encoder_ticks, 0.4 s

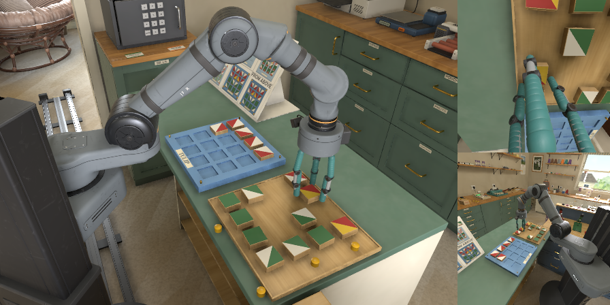R joints 52 13 42 85 -17 62 6, 341 -508 30, 0 0 -100, -100 -4 0, 61. Torso joints 733. Base. Camera -411 -568 671, 76 29 -58, 36 -93 0
2635,2195,2528,3016,1859,2748,2122,61,733,0,0,2048

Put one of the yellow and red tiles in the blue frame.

2634,2196,2529,3017,1859,2747,2122,45,733,0,0,2048
